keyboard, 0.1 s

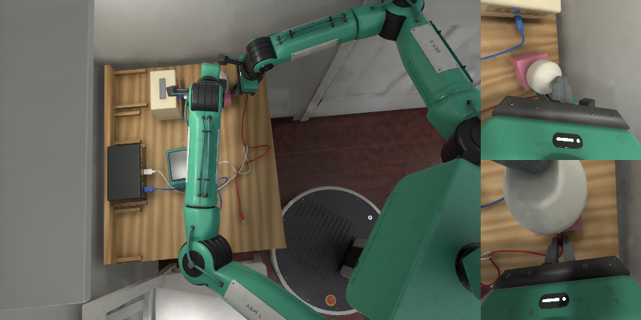R -14 933 445, -33 94 -4, -10 1 100, 10. L -86 821 438, -2 73 68, 16 -67 73, 0. Base. Camera 977, 0 98 22, 100 0 0

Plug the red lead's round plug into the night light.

R> x10
